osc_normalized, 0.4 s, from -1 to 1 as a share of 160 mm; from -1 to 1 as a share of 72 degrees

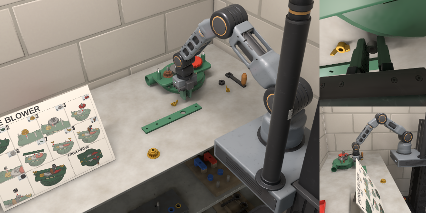R 554 63 31, 0 -1 -100, -5 -100 1, 18. Base. Camera -552 787 1015, 69 -37 -62, -52 -85 -7

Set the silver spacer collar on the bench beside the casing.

[0.000, 0.000, -0.092, 0.000, 0.000, 0.000, 1.00, 0.000, 0.000, 0.000]
